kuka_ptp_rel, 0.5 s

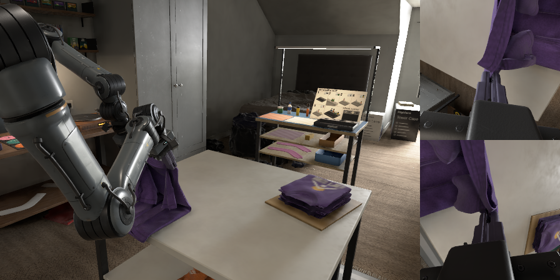R joints 17 6 -30 104 -4 -91 -56, 546 -76 205, 47 0 -88, 88 1 47, 4. L joints 97 18 -121 101 -56 -26 81, 543 83 206, 47 0 -88, -88 -1 -47, 4. Torso joints 536. Base. Camera -128 -750 577, 76 58 -29, 61 -80 1

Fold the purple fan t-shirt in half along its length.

R: PTP_REL {A1 0.21, A2 -0.10, A3 0.10, A4 -0.22, A5 -0.03, A6 0.06, A7 -0.08}
R: GRIP(0.8)
L: PTP_REL {A1 0.06, A2 -0.02, A3 0.03, A4 -0.24, A5 0.07, A6 0.11, A7 -0.19}
L: GRIP(0.1)
